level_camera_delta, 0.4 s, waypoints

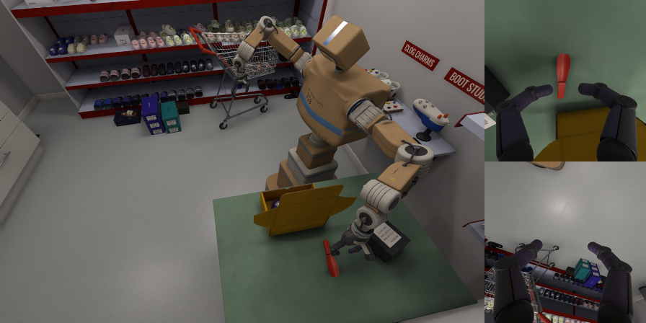R -30 786 1247, -2 98 18, -86 8 -51, 75, tips 0 -46 146, 0 45 146. L 349 831 261, -9 98 -16, -98 -12 -15, 37, tips 0 27 130, 0 -26 131. Base. Camera 961, -2 76 65, 100 2 0

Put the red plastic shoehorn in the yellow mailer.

R500500500500500500499t500500500i500501501 L500500500499500500501t500500500i500499501 B488521431
